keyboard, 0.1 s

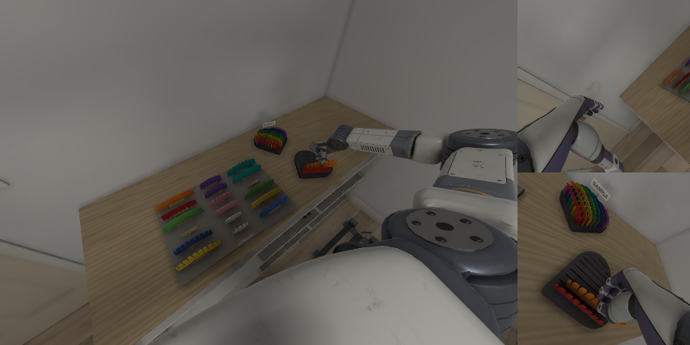R 302 609 575, 14 98 -12, -15 14 98, 0, tips 16 41 124, 22 54 122, 4 53 124, -10 41 67, -21 38 63. L -596 198 -29, 0 100 0, 44 0 -90, 96, tips 15 12 123, 21 -106 124, 4 -106 125, -13 -107 122, -28 -104 102. Base. Head -26 50. Camera 687, 0 77 64, 100 0 0

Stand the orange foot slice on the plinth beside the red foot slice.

R> a1 f1
